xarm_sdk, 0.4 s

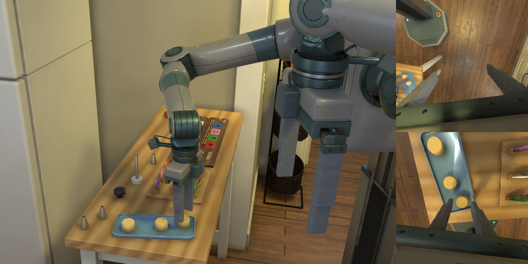R 471 -38 852, 0 0 -100, -51 -86 0, 47. L 352 435 1214, 0 0 -100, 0 100 0, 128. Base. Camera 564 932 1548, -12 -90 -42, -99 11 3
right.set_servo_cartesian([470.6, -37.8, 852.3, 179.8, 0.0, -30.9])
right.set_gripper_position(312)
left.set_servo_cartesian([352.2, 435.0, 1213.9, -179.9, -0.1, -180.0])
left.set_gripper_position(850)
base.move(0.0, 0.0, 0.0)

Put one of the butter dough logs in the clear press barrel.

right.set_servo_cartesian([471.5, -38.4, 829.8, 179.8, 0.0, -30.9])
left.set_servo_cartesian([352.1, 434.7, 1214.0, -180.0, -0.1, -180.0])
base.move(0.0, 0.1, 0.0)
